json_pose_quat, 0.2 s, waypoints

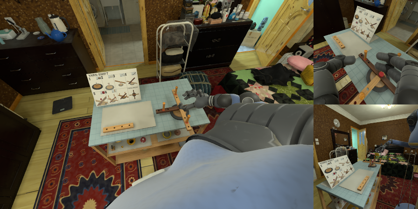R 454 -486 295, 78 35 -52, 41 -91 1, 50, tips 0 -37 160, 15 35 162, -15 35 162. Base. Head -34 52. Camera 111 -51 940, 50 -34 -79, -56 -83 0
{"arm": {"position": [0.454, -0.486, 0.295], "rotation": [0.100, -0.852, -0.184, -0.479], "gripper": 0.050, "thumb": [0.000, -0.037, 0.160], "index": [0.015, 0.035, 0.162], "middle": [-0.015, 0.035, 0.162]}, "base": [0.000, 0.000, 0.000], "head": [-0.599, 0.915]}

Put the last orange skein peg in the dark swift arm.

{"arm": {"position": [0.416, -0.502, 0.312], "rotation": [0.102, -0.852, -0.184, -0.480], "thumb": [0.000, -0.037, 0.161], "index": [0.015, 0.036, 0.162], "middle": [-0.015, 0.036, 0.162]}}
